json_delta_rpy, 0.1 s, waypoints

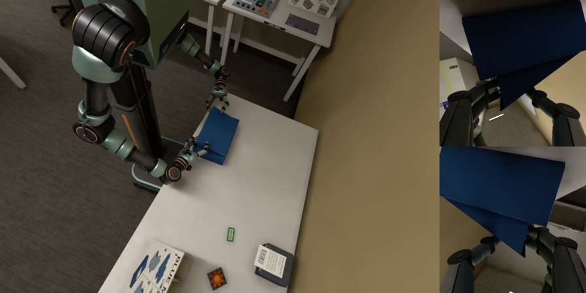R 283 -103 909, 24 94 -22, -93 16 -33, 37, tips 0 -27 145, 12 28 146, -12 28 146. L 290 106 908, 19 -96 -22, 94 11 32, 42, tips 0 30 146, 12 -29 147, -12 -29 146. Base. Camera 402 -589 1753, -3 51 -86, 95 29 14

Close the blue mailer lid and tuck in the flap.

{"right": {"position": {"x": -2.5, "y": 1.3, "z": 0.0}, "rotation": {"roll": -1.6, "pitch": 2.8, "yaw": 0.5}, "thumb": {"thumb_x": 0.0, "thumb_y": -0.4, "thumb_z": -0.5}, "index": {"index_x": 0.0, "index_y": 1.0, "index_z": 0.0}, "middle": {"middle_x": 0.0, "middle_y": 1.0, "middle_z": 0.0}}, "left": {"position": {"x": -1.9, "y": -0.6, "z": -2.0}, "rotation": {"roll": 2.3, "pitch": 2.3, "yaw": -0.5}, "grip": 0.38, "thumb": {"thumb_x": 0.0, "thumb_y": 4.0, "thumb_z": -1.0}, "index": {"index_x": 0.0, "index_y": -4.0, "index_z": 0.0}, "middle": {"middle_x": 0.0, "middle_y": -4.0, "middle_z": 0.0}}, "base": {"forward": -0.1, "left": -0.9, "turn_left": 0.0}}
